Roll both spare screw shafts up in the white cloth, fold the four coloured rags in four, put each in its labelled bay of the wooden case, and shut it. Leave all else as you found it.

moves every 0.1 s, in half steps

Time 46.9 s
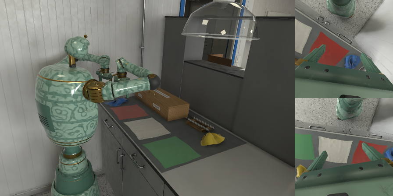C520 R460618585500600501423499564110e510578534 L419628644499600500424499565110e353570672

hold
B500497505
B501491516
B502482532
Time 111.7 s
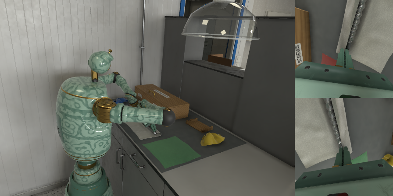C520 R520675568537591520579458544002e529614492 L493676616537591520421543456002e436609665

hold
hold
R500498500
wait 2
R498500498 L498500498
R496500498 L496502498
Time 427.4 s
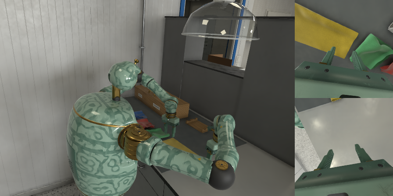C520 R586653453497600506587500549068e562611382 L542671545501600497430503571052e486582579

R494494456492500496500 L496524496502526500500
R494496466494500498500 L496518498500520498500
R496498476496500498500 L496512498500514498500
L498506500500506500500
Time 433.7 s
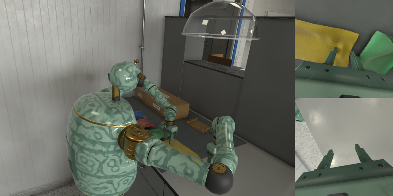C520 R585652444500600501587500549068e559610377 L541684545501600499444501583042e490589579

L502506496500500502494
L502506494
L500506496500500500494
L502506496
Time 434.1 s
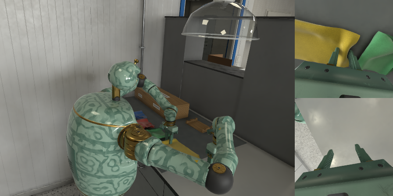C520 R585652444500600501587500549068e559610377 L542684544501600499444502583030e490589578

L500506496500500500495
L502506494
hold
hold
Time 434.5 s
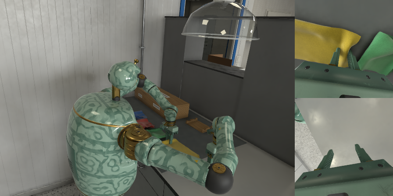C520 R585652444500600501587500549068e559610377 L542684544501600499444502583024e491590578

hold
L500506498502500502490
L500506496502500502490
L500506496500500500494
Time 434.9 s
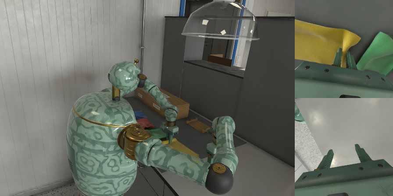C520 R585652444500600501587500549068e559610377 L542684543501600499444501583010e491589577

L502506494
L502506494500500500495
L504506492500502500495
L504506492
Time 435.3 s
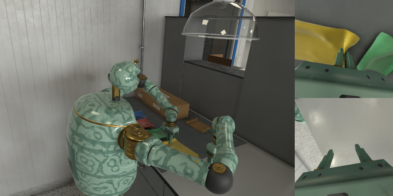C520 R585652444500600501587500549068e559610377 L543684542501600499445501583008e492590576

hold
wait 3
L502504496
hold
hold
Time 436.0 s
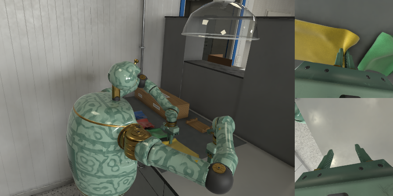C520 R585652444500600501587500549068e559610377 L543684542501600499445501583008e492590576

L500506498
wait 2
L502496496
L502490494
L504482492498498500500
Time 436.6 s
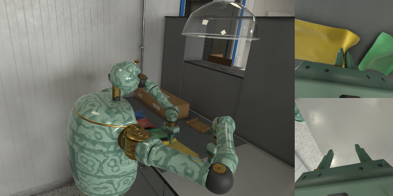C520 R585652444500600500587500549068e559610377 L544682541501600499445501583008e492589576

L504474490
R498498500 L508470488
L510468486
L510468482500500502500
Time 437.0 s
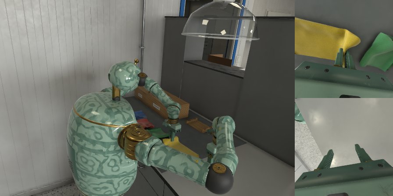C520 R585652444500600500587500549068e559610377 L545677539501600499444502583008e492586575

L510468482502500502500
L512470482
L514472478
L514476478
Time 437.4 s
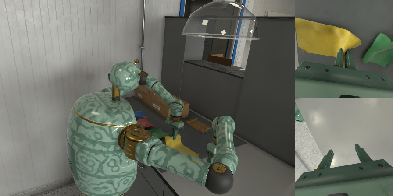C520 R585652444500600500587500549068e559610377 L548670534500600499444500583008e494583571

L514478476
L514480474
L516482472
L518482472
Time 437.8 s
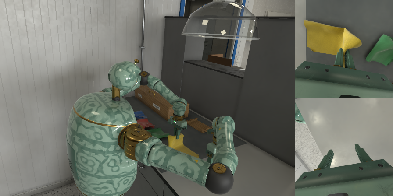C520 R585652444500600500587500549068e559610377 L552666528500600500444500583008e496582566

L520484472
L520490470
L518496470
L518500470
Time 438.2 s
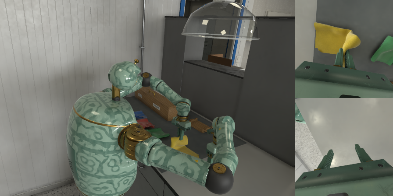C520 R585652444500600500587500549068e559610377 L556664523500600500444500583008e500582561

L518504472498500498500
L520510470
L520514470496500498500
L518518472
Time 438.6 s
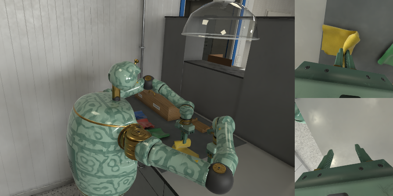C520 R585652444500600500587500549068e559610377 L560667516501600498444502583008e504586556

L516518474498500498500
L516520476498500496500
L514522476496500496500
L514524480494500496500
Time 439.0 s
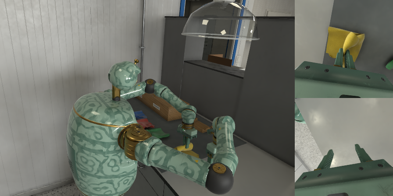C520 R585652444500600501587500549068e559610377 L564671511502600496444505583008e507590552

L512526480
L510524484496500496500
L508522488
L504518492498500498500
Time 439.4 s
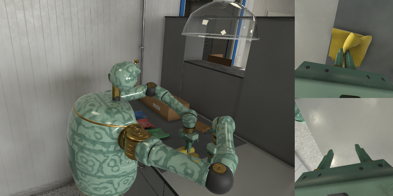C520 R585652444500600501587500549068e559610377 L566676508504600493444508583008e508595550

L502512494
hold
L500500500
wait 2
L498502500498500498500
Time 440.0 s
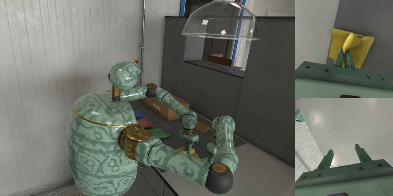C520 R585652444500600501587500549068e559610377 L566678507504600493444508583008e509596549

L498506500496500496500
L500506502496502496500
L498506502496502498500
L498506502496500498500
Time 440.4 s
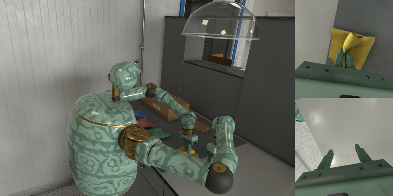C520 R585652444500600501587500549068e559610377 L566679507506599490445511583008e508597552

L498506502496500496500
hold
hold
hold
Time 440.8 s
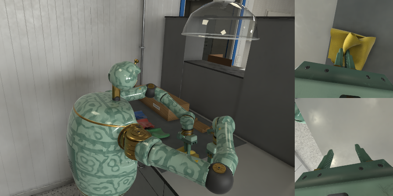C520 R585652444500600501587500549068e559610377 L566680507508599488445514583008e508598553

L500500498500500500505
L502500496500500500510
L504500494
L504500492500500500508
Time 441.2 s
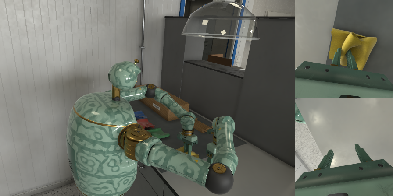C520 R585652444500600500587500549068e559610377 L567680507508599488445514583018e508598552

L502500492
L502498494
hold
hold
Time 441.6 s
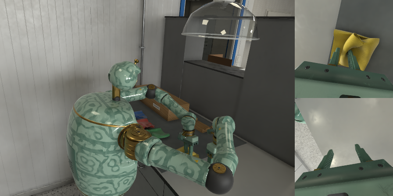C520 R585652444500600501587500549068e559610377 L567680506508599488445514583026e509599551

hold
L504500494
L510500486500498500497
L514500478498498500500
L516500474498500498500
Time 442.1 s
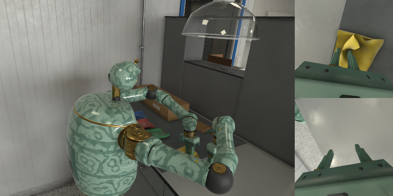C520 R585652444500600500587500549068e559610377 L569681503508599488445515582023e510600548

L516500472498500498500
L516496474496500498500
L518486474
L516476478
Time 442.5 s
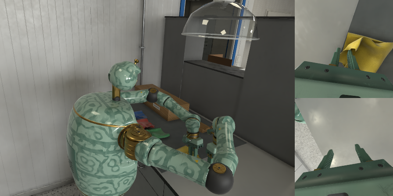C520 R585652444500600500587500549068e559610377 L573679497509599486445517582023e511602543

L508470486502500500500
L500468494504500500503
L494470498504500502500
L492468498
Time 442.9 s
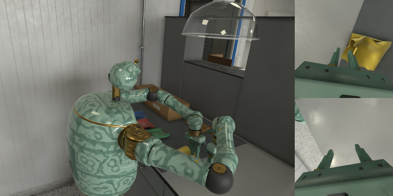C520 R585652444500600501587500549068e559610377 L574673495508599488445515582026e511598540

L490466498504500502500
L486466500504500504503
L480466500504500504500
L478466502504500502500
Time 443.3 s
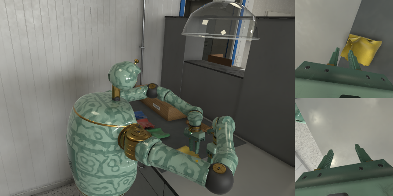C520 R585652444500600501587500549068e559610377 L571666495506599490444511582029e510593540

L478470504504500502500
L480474504
L484480504502500502500
L488486502
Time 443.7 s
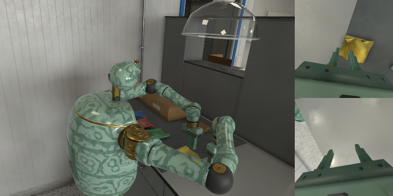C520 R585652444500600501587500549068e559610377 L567661496505600493444509583029e508587542

L494492500
hold
hold
hold
B499501499
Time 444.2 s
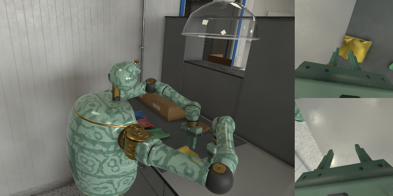C520 R585652444500600501587500549068e559610377 L566660496505600493444509583029e508587542

B498504496
B495508491
L496498502 B492513486
B490518481
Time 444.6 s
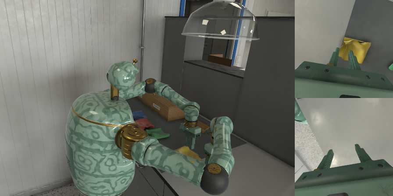C520 R581652442500600501589500547068e553610376 L564660495504600493446508584029e506587543

B488522476
B486526472
B483531468
B481535464
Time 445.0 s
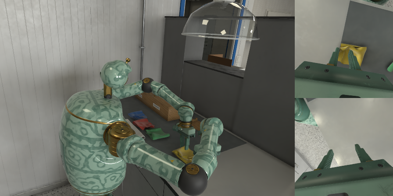C520 R568652438500600501592500539068e535610375 L555660492504600492453508588029e502587545

B479539460
B477542457
B476544454
B475548450
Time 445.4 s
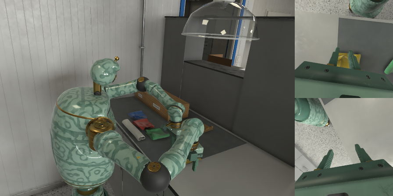C520 R547652435500600501596500527068e506610376 L541660490503600492465509593029e495587549

B474550448
B473552447
B472553445
B472554444
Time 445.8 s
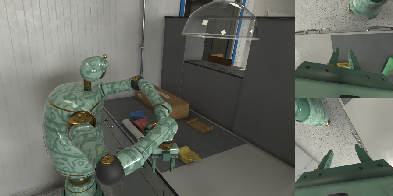C520 R520652434500600501599500511068e470610382 L523660490502600492480509598029e487587555

B471556442
B471556442
L498498502500500500500 B471555443
B470556442
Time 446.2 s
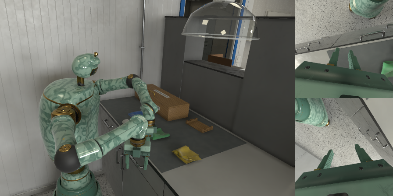C520 R494652437500600501600500496068e433610396 L506660492500600491495509600029e480587563

B471555443
B472553445
B473552446
B474550448
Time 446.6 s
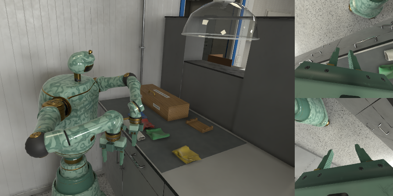C520 R464652446500600500597500477068e400610414 L486660497499600492514508599029e474587571

B475547451
B476545453
B478541458
B479538461
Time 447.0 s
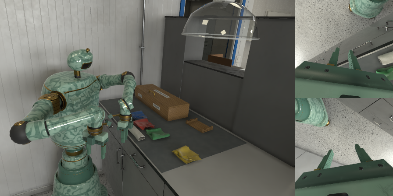C520 R443652457501600500593500464068e375610434 L471660505498600492528508596029e470587579

B481535464
B483531467
B486527472
B488522477
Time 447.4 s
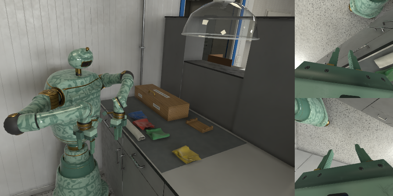C520 R429652466501600500589500455068e359610450 L462659511497600492537508592029e468587585

B490518481
B492513486
B495508491
hold
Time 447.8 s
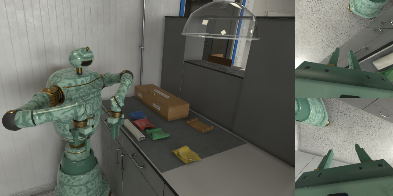C520 R424652471500600500587500451068e353610458 L459660514497600492541508591029e468587587

hold
hold
hold
hold
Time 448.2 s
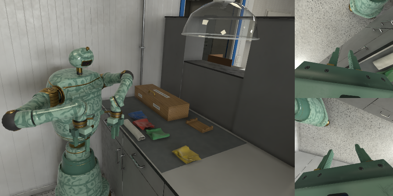C520 R423652471500600500587500451068e353610458 L458660513496600492541508591029e468587587

hold
hold
L508496520500494498500
L516490544502486498503
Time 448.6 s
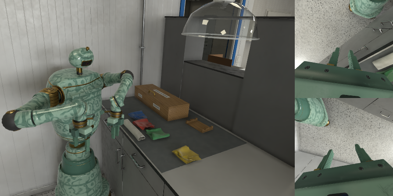C520 R423652470500600500587500451068e353610458 L458660514497600492541508591029e469586589

L527486566502480496500
L533484582502474496500
L537482594504470496500
L539480600506468494500
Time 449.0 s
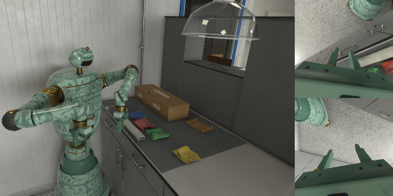C520 R423652470500600500587500451068e353610458 L466656531501600493523506597032e476578602

L541480604506466494500
L539480604504466494500
L537482602504466494500
L535482600506466494500e503464580
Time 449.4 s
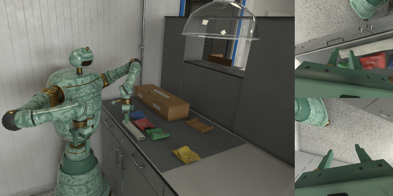C520 R423652470500600500587500451068e353610458 L473653550507600496502504600032e480570621

L535482600506466494500
L533482598506466494500
L531482598506464494500
L529482596506466494500
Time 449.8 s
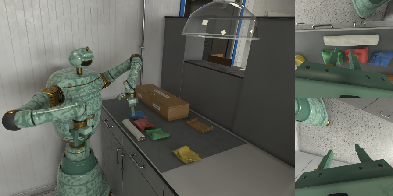C520 R423652471500600500587500451068e353610458 L481649573512599502473501596032e480565638

L527482594506466494500e493494578
L525484592504466494500e503518584
L523484592502464492500e503528592
L523484590500464488500e499534594
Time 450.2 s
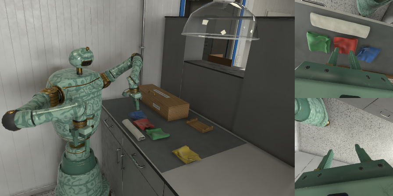C520 R423652470500600500587500451068e353610458 L486646590515599506453501588032e480567658

L521484588498466486500e493540594
L517482586498466486500e489546592
L515482586496464486500e483550588
L515482586496466486500e477554584
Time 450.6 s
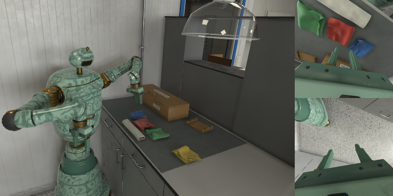C520 R423652470500600500587500451068e353610458 L490642611523597508431511571032e477577678

L513482586496466486500e471556580
L511482584498464488500e471560572
L511482582498464488500e469562566
L511484582498466486500e467566558
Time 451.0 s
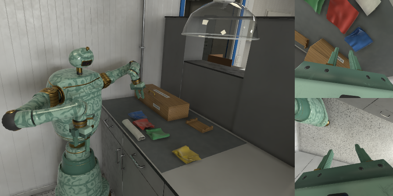C520 R423652471500600500587500451068e353610458 L493638628530595510417521551032e470591695

L511484582496466486500
L511486582496464486500
L511488580498464488500
L511490578498466488503
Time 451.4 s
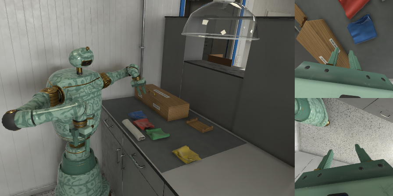C520 R423652471500600500587500451068e353610458 L495635643536592514410530531032e461605705

L513492574496468488500
L513494568496468488500
L515494568496468488500
L519494572498468488500
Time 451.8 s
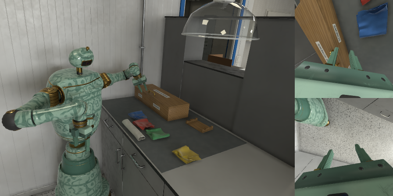C520 R423652471500600500587500451068e353610458 L498634658540590519408539508035e452614711

L521498576496468486500
L525504574492468482500e440514525
L527508574490468482500e440512521
Re502496500 L529512572490468482500e444510517
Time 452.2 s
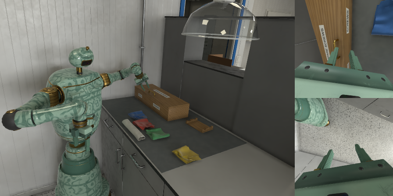C520 R423652471500600500587500451068e353609458 L504635676545586524415550481035e440617716

L527514566490472482500e452508513
L525514556492476486500e462506510
L520510542494482488500e474502506
L514508532496486492500e482502504
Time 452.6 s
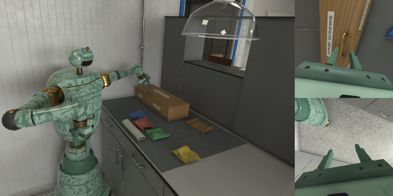C520 R423652471500600500587500451068e353609458 L509638687549583527426556463035e432618718

L506504518498492494500e490500502
hold
hold
L500500500500500500497
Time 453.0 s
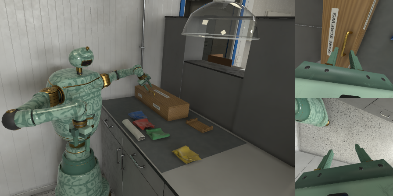C520 R423652471500600500587500451068e353609458 L510638690550582528429558460035e430618718

L504504502500500500497
L508510504
Re502500500 L512516506e498490502
L516522508500500500497e496482502
